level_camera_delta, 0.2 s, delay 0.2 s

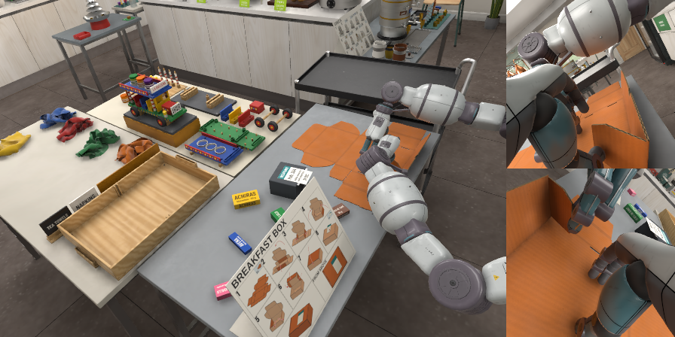R 398 936 1160, -9 99 6, -63 -1 -77, 70, tips 20 15 153, 29 106 154, 6 105 154. L 432 886 1054, 25 87 43, -42 50 -76, 40, tips 22 -16 145, 22 -99 147, 9 -54 93. Base. Camera 959, -7 64 77, 99 11 0

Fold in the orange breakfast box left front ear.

R502515502500500499502t502498500i501499500m500500500 L544508504500517499499t500499500i500499500m500500500 B500500500
